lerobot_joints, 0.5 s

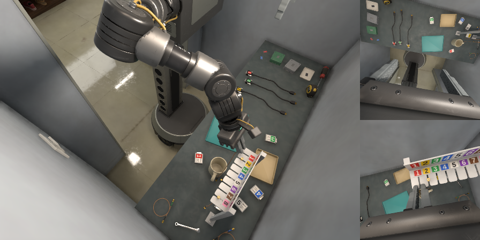R joints -44 129 26 108 -37 -3 138, 588 -441 402, 50 2 -87, 3 -100 0, 7. L joints 157 -10 -136 87 -24 68 -158, 456 -22 636, 0 0 -100, 0 -100 0, 110. Torso joints 889. Base. Camera 574 -757 1018, -30 39 -87, 79 61 0
{"right_j1.pos": -43.6, "right_j2.pos": 129.3, "right_j3.pos": 25.8, "right_j4.pos": 107.8, "right_j5.pos": -37.2, "right_j6.pos": -3.0, "right_j7.pos": 137.7, "right_grip.pos": 6, "left_j1.pos": 157.2, "left_j2.pos": -10.2, "left_j3.pos": -135.7, "left_j4.pos": 87.2, "left_j5.pos": -23.9, "left_j6.pos": 67.7, "left_j7.pos": -157.7, "left_grip.pos": 100, "t1.pos": 889.4, "forward.pos": 0.0, "left.pos": 0.0, "turn_left.pos": 0.0}

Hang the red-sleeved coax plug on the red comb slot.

{"right_j1.pos": -46.3, "right_j2.pos": 131.9, "right_j3.pos": 26.9, "right_j4.pos": 103.5, "right_j5.pos": -36.2, "right_j6.pos": -1.5, "right_j7.pos": 137.4, "right_grip.pos": 0, "left_j1.pos": 157.2, "left_j2.pos": -10.2, "left_j3.pos": -135.7, "left_j4.pos": 87.2, "left_j5.pos": -23.9, "left_j6.pos": 67.7, "left_j7.pos": -157.7, "left_grip.pos": 100, "t1.pos": 889.4, "forward.pos": -0.1, "left.pos": 0.0, "turn_left.pos": 0.0}
